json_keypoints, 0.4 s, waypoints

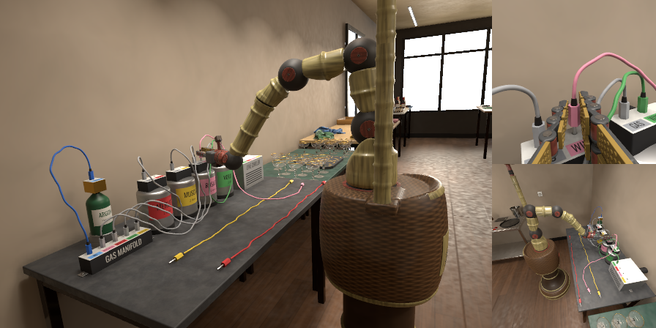R 813 -97 1011, 91 -42 1, -42 -91 0, 16. Base. Camera -141 1105 1265, 50 -84 -21, -87 -50 -6
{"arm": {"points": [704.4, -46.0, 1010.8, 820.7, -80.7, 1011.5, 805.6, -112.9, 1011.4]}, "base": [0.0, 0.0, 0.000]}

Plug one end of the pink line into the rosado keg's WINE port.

{"arm": {"points": [700.6, -46.3, 980.3, 813.4, -88.2, 975.3, 804.9, -106.3, 975.5]}}
